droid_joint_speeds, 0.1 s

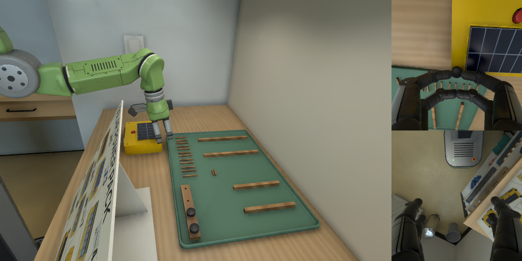R joints -20 -43 87 74 105 165 34, 378 -91 1057, 0 0 -100, 0 100 0, 126, tips 18 -74 147, 18 74 147, -18 74 147, -18 -74 147. L joints 67 -6 21 82 148 107 48, 248 572 850, 9 13 -99, -85 52 -1, 14, tips 18 15 130, 18 -16 130, -18 -6 127, -18 7 127. Torso joints 828. Base. Camera 743 175 1237, -58 65 -49, 73 68 5

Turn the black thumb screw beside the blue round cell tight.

[0.00, 0.00, 0.00, 0.00, 0.00, 0.00, 0.00, 0.00, 0.000, 0.000, 0.000, 0.000, 0.000, 0.000, 0.000, 0.000, 0.000, 0.000, 0.000, 0.000, 0.14, 0.00, 0.14, -0.18, 0.24, 0.22, -2.31, 1.00, 0.000, 0.000, 0.000, 0.000, 0.000, 0.000, 0.000, 0.000, 0.000, 0.000, 0.000, 0.000, 0.000, 0.000, 0.000, 0.00]
